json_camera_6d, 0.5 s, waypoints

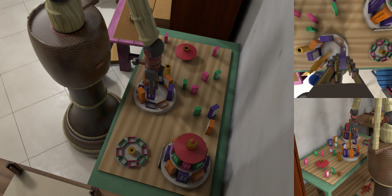R 26 -46 1250, 0 53 85, -29 81 -51, 23. Base. Camera 1986, 0 -54 -84
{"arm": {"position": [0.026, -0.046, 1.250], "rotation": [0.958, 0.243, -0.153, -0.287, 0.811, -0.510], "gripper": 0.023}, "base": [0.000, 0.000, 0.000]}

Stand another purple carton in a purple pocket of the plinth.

{"arm": {"position": [0.026, -0.013, 1.299], "rotation": [0.960, 0.232, -0.156, -0.279, 0.814, -0.510], "gripper": 0.022}, "base": [0.000, 0.000, 0.000]}
